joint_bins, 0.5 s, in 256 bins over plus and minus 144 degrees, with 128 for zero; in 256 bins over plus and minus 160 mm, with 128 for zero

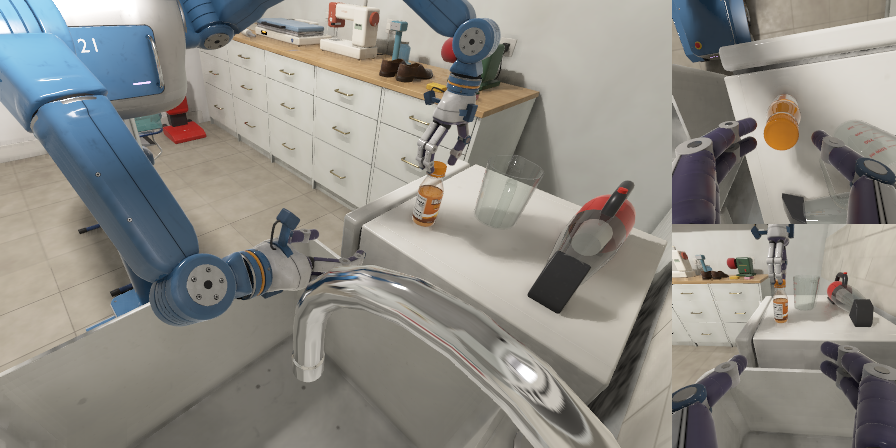R joints 101 -15 57 88 -72 -47, 622 137 116, -6 95 -29, 100 7 3, 80, tips 0 -49 145, 12 48 147, -12 48 146. L joints 132 34 68 -23 -61 -116, 590 480 158, -1 -4 -100, 19 98 -4, 60, tips 0 39 146, 12 -38 147, -12 -38 147. Torso joints 766. Camera 915 -158 469, -57 58 -59, 68 73 6

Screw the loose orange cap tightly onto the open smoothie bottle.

128 128 128 128 128 128 162 128 128 128 128 128 128 128 128 128 147 134 148 106 138 145 142 128 128 128 128 128 128 128 128 128 128
